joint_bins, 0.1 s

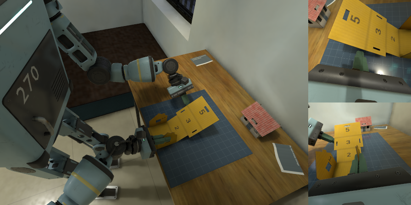R joints 17 22 -58 99 -55 -42 -106, 434 -50 817, 93 26 -27, 30 -95 11, 1. L joints 31 -6 6 74 32 -71 91, 557 120 797, 42 -58 -70, -91 -29 -31, 0. Torso joints 505. Base. Camera 363 -324 1416, 4 61 -79, 100 -6 1

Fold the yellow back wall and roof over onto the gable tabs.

128 128 128 129 128 128 128 44 129 127 127 127 127 129 129 0 128 128 128 128
